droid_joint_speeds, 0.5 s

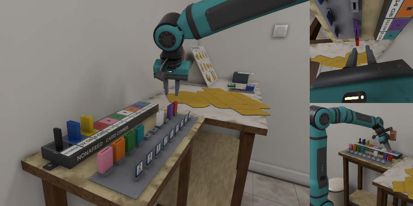R joints 5 -1 111 -31 64 84, 650 -158 101, 12 -48 -87, 97 23 0, 25. Camera 415 482 258, 41 -87 -29, -90 -44 4

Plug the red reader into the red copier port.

[0.02, 0.05, -0.01, -0.01, 0.10, 0.27, 0.77]
